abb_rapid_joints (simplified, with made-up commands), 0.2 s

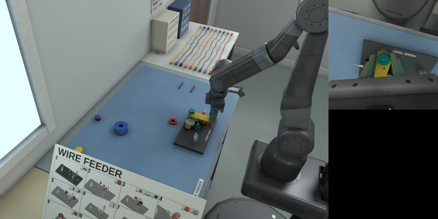R joints 1 19 118 0 43 160, 364 -69 922, 0 0 -100, -33 94 0, 32. Torso joints 440. Base. Camera 253 843 1688, 26 -72 -64, -92 -39 7
MoveAbsJ [0.5,19.2,117.8,-0.3,42.8,160.1], v10, fine, tool0;
g_MoveTo 31.9;
Set_torso [440.4];
Set_base [0.0,0.0,0.0];

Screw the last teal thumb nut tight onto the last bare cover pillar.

MoveAbsJ [0.6,19.2,117.7,-0.2,43.0,141.0], v10, fine, tool0;
g_MoveTo 39.9;
